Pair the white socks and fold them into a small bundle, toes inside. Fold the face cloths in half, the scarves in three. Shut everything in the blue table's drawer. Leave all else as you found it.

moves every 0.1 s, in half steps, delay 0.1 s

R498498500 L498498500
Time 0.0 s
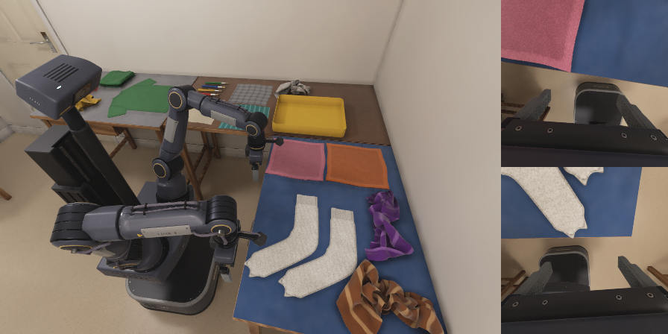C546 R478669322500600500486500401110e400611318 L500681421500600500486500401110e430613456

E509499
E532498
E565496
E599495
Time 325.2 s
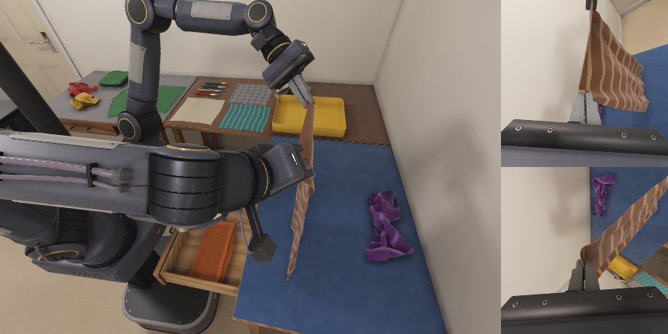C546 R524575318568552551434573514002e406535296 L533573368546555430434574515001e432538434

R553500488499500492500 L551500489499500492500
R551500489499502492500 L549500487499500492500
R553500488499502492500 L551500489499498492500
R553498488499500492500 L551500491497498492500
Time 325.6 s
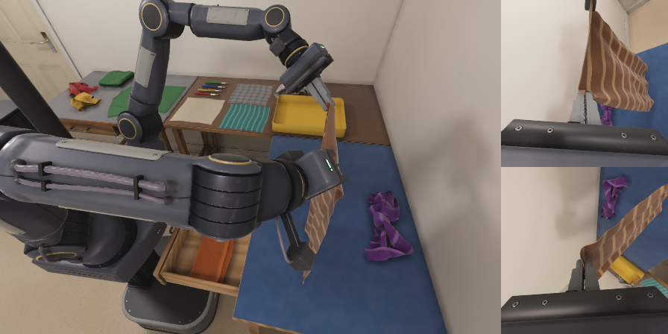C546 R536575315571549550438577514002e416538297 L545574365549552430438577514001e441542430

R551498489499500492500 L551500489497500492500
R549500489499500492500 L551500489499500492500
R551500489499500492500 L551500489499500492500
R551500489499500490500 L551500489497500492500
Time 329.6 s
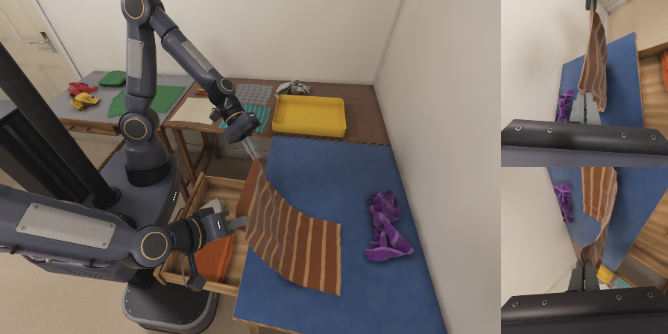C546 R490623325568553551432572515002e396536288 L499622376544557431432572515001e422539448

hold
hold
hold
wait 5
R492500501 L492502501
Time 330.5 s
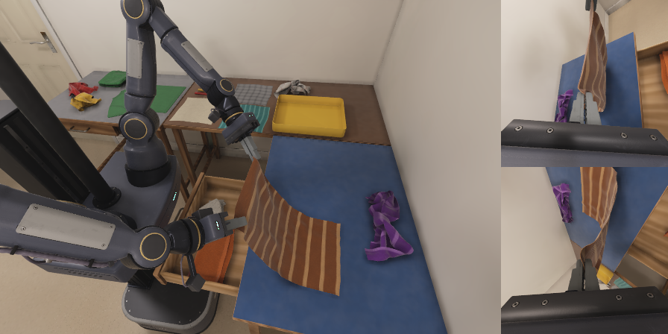C546 R490624325568553551432572515002e396536288 L499622376544557431432571515001e422539448

R488504504 L486504504e496504515
R482506505 L480508505e498512529
R477510505 L479510505e498518539
R471512506 L470514504e496522545
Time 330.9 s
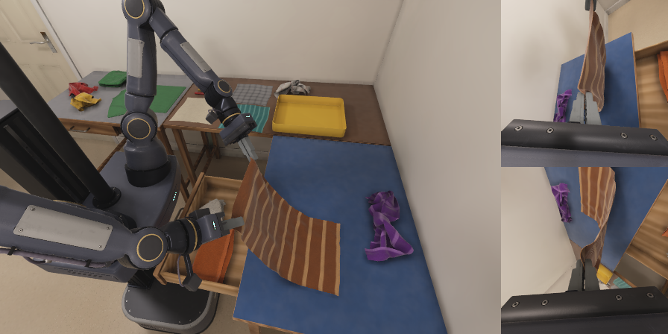C546 R487625326568553551432572515002e395536288 L496624376544557431432571515001e421541453

R467514507 L467514507500498500500e495524551
R465514507 L465514507e495526551
R465516507 L465514507e495528549
R465516507 L465516507e494528545
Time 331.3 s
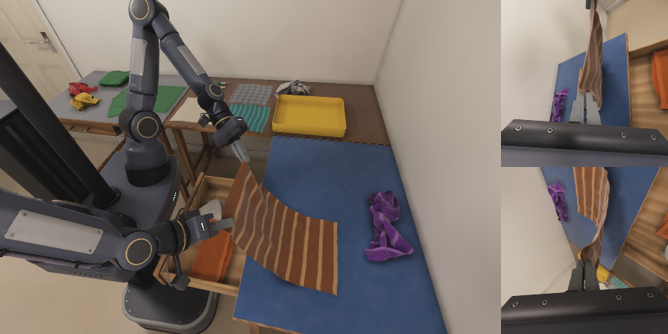C546 R480628327568553551432572515002e393536288 L489627378545557431432571515001e420546463

R465516507 L465516507e494528541
R465516507 L465516507e494530539
R465516507 L465516507500500498500e493530537
R463516507 L465516507
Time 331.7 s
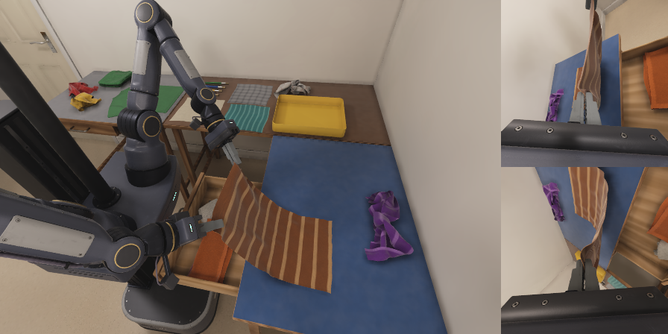C546 R473632329568553551432572515002e391536288 L483631379545557431432572515001e419552472

R465516507500498500500 L464516505
R469514507 L468514505
R475512506 L474510504
R480508505 L480508503
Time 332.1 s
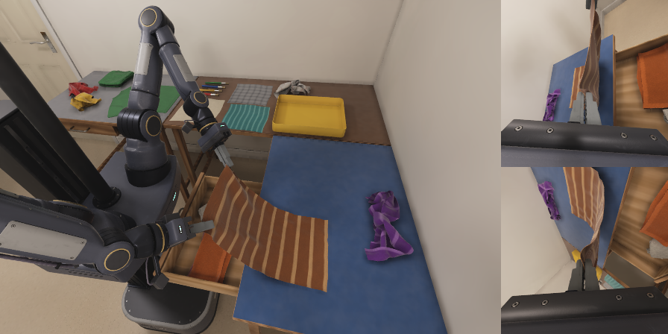C546 R467635330567553552432572514002e391536288 L476634381545557431432572515001e417558478

R484506502 L484506502e497506507
Le498500502
hold
L498500500
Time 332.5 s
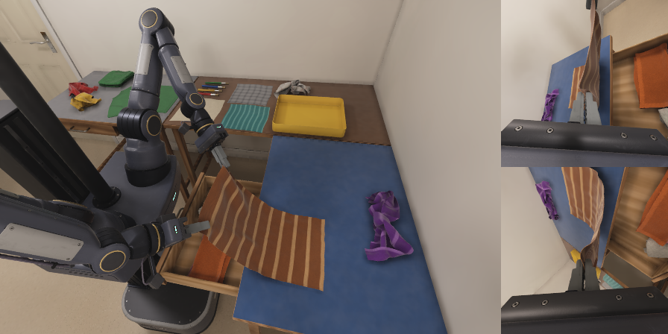C546 R465636331567553552432572514002e391535288 L475635381545557431432572515001e417558479

hold
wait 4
R502498500 L502496500
R508494499 L508494499500500502500
R514490498500502502500 L516490496
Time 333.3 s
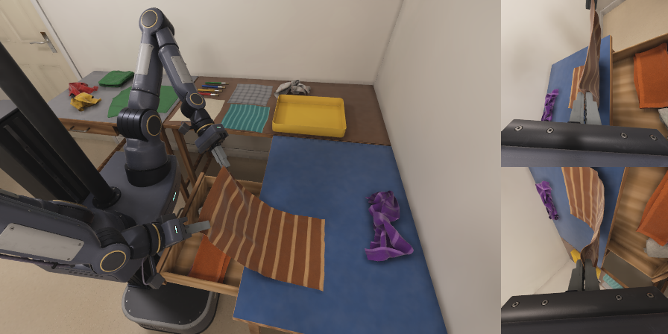C546 R466636331567553552432572514002e391535288 L475634381545557431432572515001e417557478

R520488495501502504500 L521488495500500502500
R525486494 L527484494500500502500
R530484496503500504500 L534482495501500504500e507470465
R534482495503500504500 L536482495501502504500e509474464
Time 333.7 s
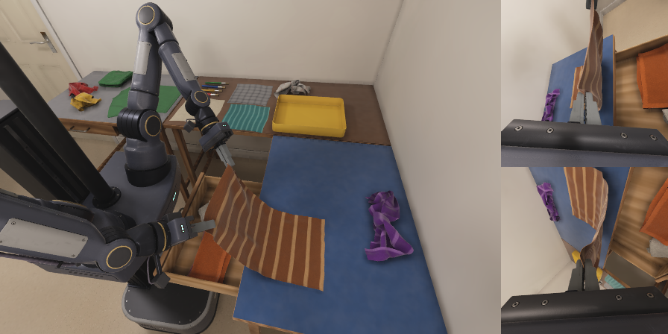C546 R470633330566554551431570515002e391535288 L480632380544558431431570515001e418551471

R536484495501502504500 L536484495501502504500e512478468
R535486493501502504500 L536484495501502504500e516482469
R533486493501502504500 L536486495501500504500e518484473
R535486493501500504500 L538488495503500504500e520488473
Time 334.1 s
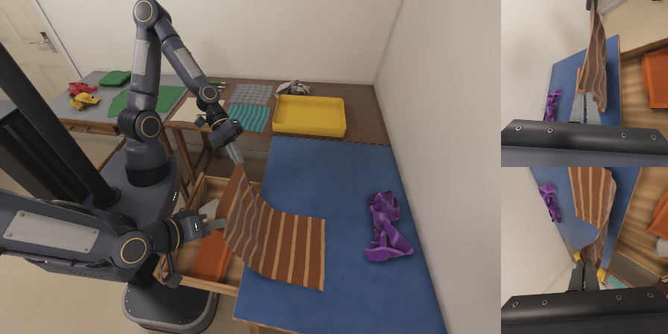C546 R478630329565556551428568517002e393536288 L488629379541560431429568516001e421547465

R536488495501500504500 L535490493503500506500
R536490495503502504500 L537490493
R535494493503502504500 L537492493501502504500
R535496493501500504500 L538496495501502504500
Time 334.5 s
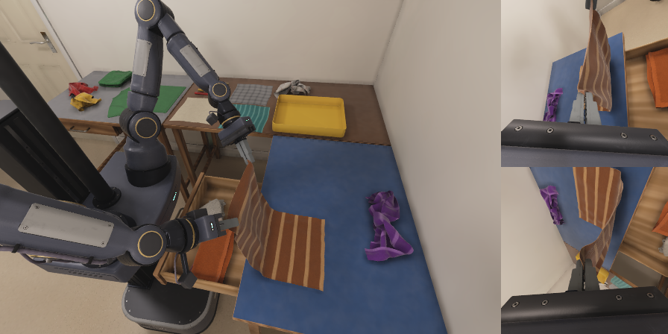C546 R486628327564558551426565518002e398536288 L497627377539562432426566517001e426546460

R537496493501500504500 L538498495501500504500
R537498493501500504500 L537498493501500504500
R537498493501500504500 L537498491501500506500
R537498491501500506500 L537498491501500506500
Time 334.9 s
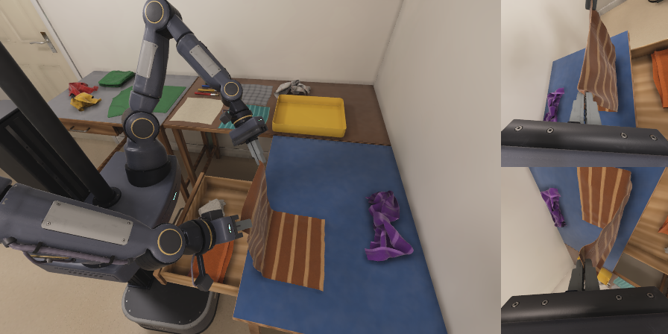C546 R495628326562559552424563518002e404537289 L505627376536563432424563518001e433548457

R537498489 L537498491501500504500
R537498491503500504500 L537498491503500504500
R537498491503502504500 L539498490503498504500
R537500489501500506500 L539498490501498506500
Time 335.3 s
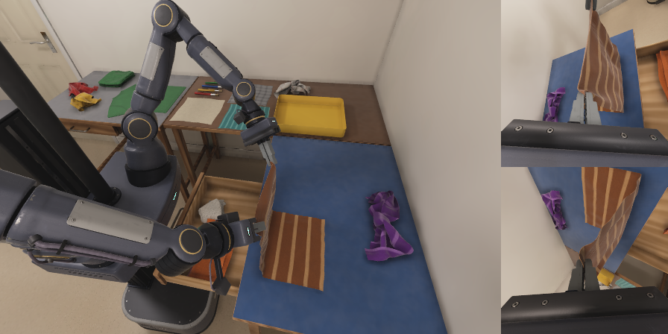C546 R503628324559561552422560519002e411539289 L513627374534565432422560519001e440549454

R537500489501500506500 L537498491501500506500
R537500491501500506500 L537498491501500504500
R537500491 L537500491501500504500
R537504491501500504500 L535506491501500504500
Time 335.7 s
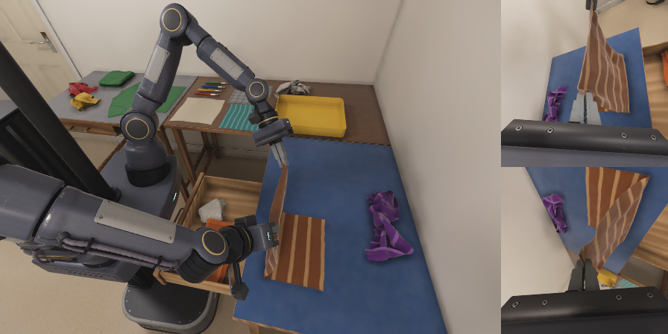C546 R511628322557563553420556519002e418541291 L522627372531567433420556519001e447552450

R537508491501502504500 L535510491503500504500
R535514491503500504500 L535514491503500504500
R533516491503500504500 L533516491501500504500
R531520491501500504500 L531518491501500504500
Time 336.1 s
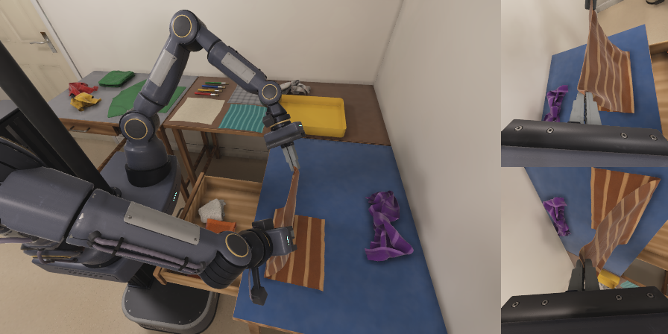C546 R519631320555564553418554520002e426545292 L530629370529569434418554520001e454556447

R531522493501500504500e542522512 L531520493501500504500
R529524492501500504500 L531524493501500504500
R529524494501500504500 L529524494501498504500
R527524492501502504500 L527524492
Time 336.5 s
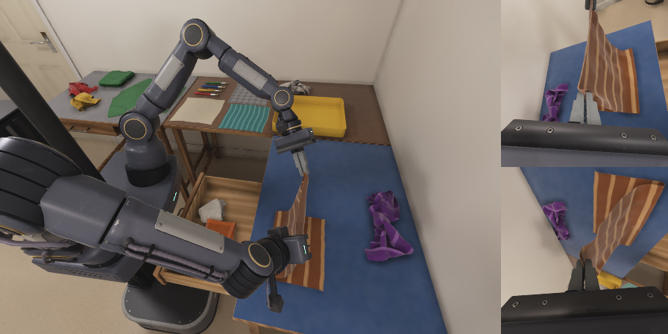C546 R526636318553566554416551520002e434550294 L537634368527570434416551520001e460561443

R527524492501502504500 L527524492501500504500
R529524492 L529524494
R529524492500500502500 L531524493500500502500
R529524492 L531524491
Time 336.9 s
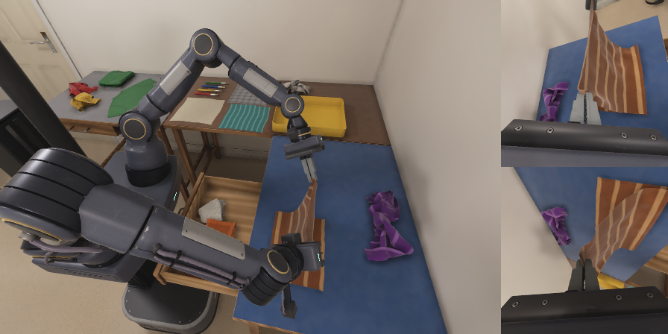C546 R533641316551567554415549521002e441555294 L543640367525571434415548520001e466567440

R529524492 L529524492
R529526494 L529524494
R529526494 L529524494
R527526492 L527526494
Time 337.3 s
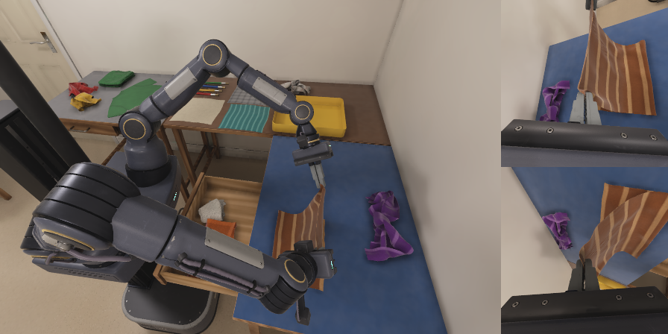C546 R539647315551567554415548521002e447562294 L550645365525571434415548520001e472574437

R527526492 L527526494
R527526494 L527526492
R527526494500500500500 L527528492
R523524495 L521526495
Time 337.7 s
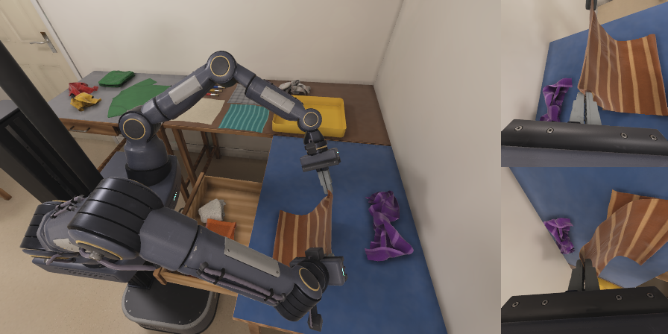C546 R546653313551567554415548521002e453569294 L557651363525571434415548520001e476582433

R518522495 L518522497
R514518496 L516516496
R512514496 L512514496
R510510497 L508510497
